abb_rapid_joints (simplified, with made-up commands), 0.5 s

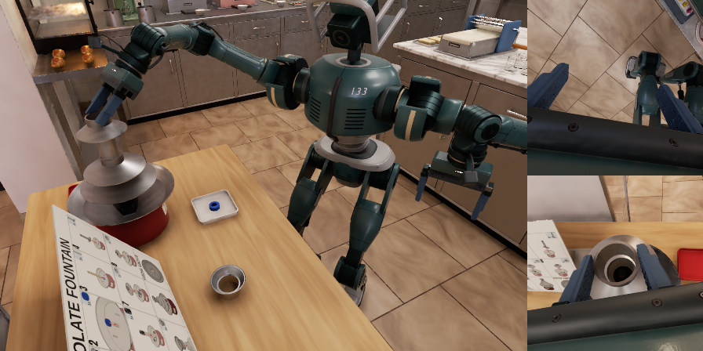R joints 134 45 -120 77 -95 63 45, 647 -363 350, 74 -18 -65, -24 -97 0, 53. L joints 147 93 -124 133 -76 108 -137, 279 359 151, 0 0 -100, 0 -100 0, 110. Torso joints 291. Base. Camera 1003 349 668, -66 -47 -58, -56 83 -2
T_ROB_R: MoveAbsJ [134.2,45.4,-119.7,76.8,-95.5,62.8,45.2], v10, fine, tool0;
T_ROB_R: g_MoveTo 53.2;
T_ROB_L: MoveAbsJ [147.0,93.2,-124.1,133.3,-75.9,108.2,-136.7], v10, fine, tool0;
T_ROB_L: g_MoveTo 110.0;
Set_torso [291.2];
Set_base [0.0,0.0,0.0];

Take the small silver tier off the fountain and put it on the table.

T_ROB_R: MoveAbsJ [134.3,41.7,-117.8,78.4,-95.2,64.3,47.8], v100, fine, tool0;
T_ROB_R: g_MoveTo 49.8;
T_ROB_L: MoveAbsJ [147.1,93.3,-124.0,133.3,-75.9,108.2,-136.7], v10, fine, tool0;
